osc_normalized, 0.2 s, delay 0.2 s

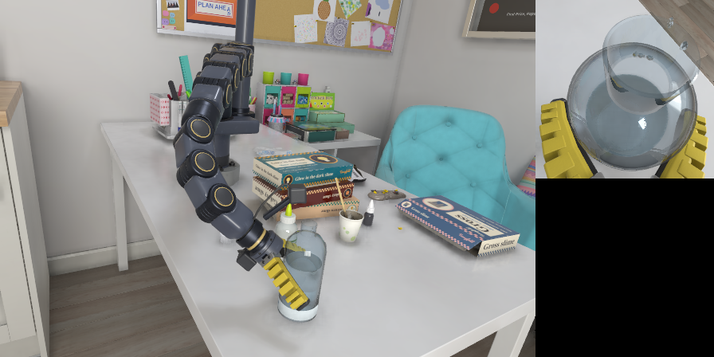R 587 -81 60, 45 65 -61, 81 -58 -1, 78. Camera 947 -376 385, -80 49 -35, 49 87 9

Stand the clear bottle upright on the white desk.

[-0.021, -0.018, 0.001, 0.000, 0.000, 0.000, -1.00]
